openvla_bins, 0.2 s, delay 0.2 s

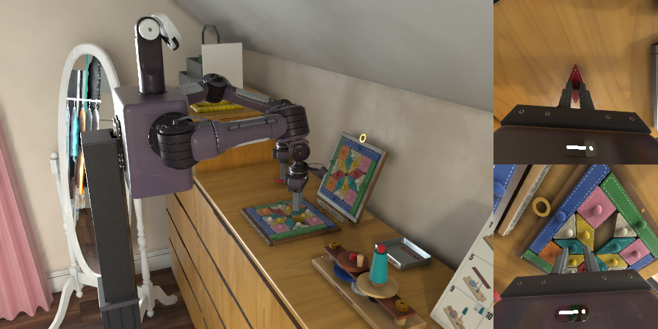R 180 144 1547, 1 93 36, -35 34 -87, 29. L 153 46 1822, 2 94 35, -13 35 -93, 14. Base. Camera 1759, -2 -94 -35

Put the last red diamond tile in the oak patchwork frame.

124 138 100 128 122 126 66 130 129 99 127 142 134 0 128 128 128
